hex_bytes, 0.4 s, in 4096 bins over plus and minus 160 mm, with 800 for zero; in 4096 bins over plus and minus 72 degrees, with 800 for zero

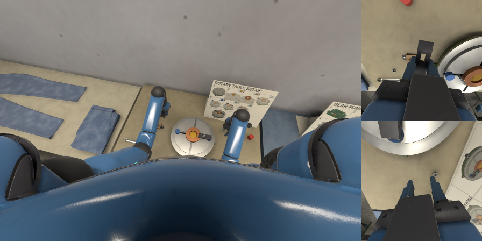R 310 776 283, -1 100 -1, -5 1 100, 45. L -118 749 411, 0 100 1, 93 0 -36, 32. Base. Camera 890, 0 91 42, 100 0 0

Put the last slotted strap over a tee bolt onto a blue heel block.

6D6A2CA3D7F87FB73086263DC4678F8077F4CF5FFF800800800
